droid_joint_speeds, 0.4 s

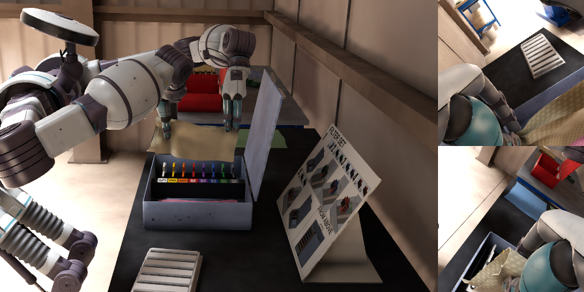R joints 145 78 -86 123 131 -79 -41, 502 -271 1078, 0 0 -100, -1 100 0, 0, tips 21 54 150, 27 71 155, 6 67 152. L joints 139 8 -82 80 113 -67 -18, 686 -274 1107, -1 0 -100, 1 100 0, 0, tips 21 -51 151, 29 -69 154, 6 -67 152. Torso joints 307. Base. Camera 593 -1654 1535, 4 94 -34, 100 -3 3

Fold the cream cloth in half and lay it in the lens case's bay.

[-0.06, 0.20, 0.06, -0.17, 0.04, -0.24, -0.28, 1.00, 0.000, 0.000, 0.000, 0.000, 0.000, 0.000, 0.000, 0.000, 0.000, 0.02, -0.33, -0.02, -0.33, -0.01, 0.02, -0.01, 1.00, 0.000, 0.000, 0.000, 0.000, 0.000, 0.000, 0.000, 0.000, 0.000, -0.002, 0.000, 0.000, 0.000]
